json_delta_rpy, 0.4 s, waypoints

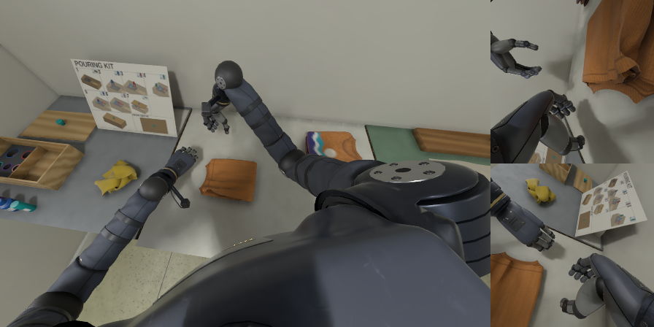R 530 -117 169, -19 -15 -97, 76 61 -24, 46, tips 15 16 124, 21 78 126, 4 78 125, -13 78 122, -28 80 109. L 525 49 49, 62 6 -78, -35 92 -21, 49, tips 15 -15 124, 21 -79 126, 4 -79 125, -13 -79 122, -28 -81 109. Base. Head -25 60. Camera 111 -28 639, 45 -21 -87, -42 -91 0

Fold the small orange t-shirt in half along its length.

{"right": {"position": {"x": -0.1, "y": 0.1, "z": 0.1}, "thumb": {"thumb_x": 0.2, "thumb_y": 0.3, "thumb_z": 0.0}, "index": {"index_x": -0.1, "index_y": -0.6, "index_z": 0.0}, "middle": {"middle_x": 0.1, "middle_y": -0.3, "middle_z": -0.1}, "ring": {"ring_x": 0.1, "ring_y": -0.1, "ring_z": 0.0}, "little": {"little_x": 0.1, "little_y": -0.2, "little_z": 0.0}}, "left": {"position": {"x": -35.0, "y": -2.3, "z": -18.2}, "rotation": {"roll": 3.5, "pitch": 16.6, "yaw": -9.4}, "thumb": {"thumb_x": -0.5, "thumb_y": -0.4, "thumb_z": 0.0}, "index": {"index_x": 0.0, "index_y": -0.7, "index_z": 0.0}, "ring": {"ring_x": 0.0, "ring_y": 0.7, "ring_z": 0.0}, "little": {"little_x": 0.0, "little_y": -0.7, "little_z": 0.0}}}
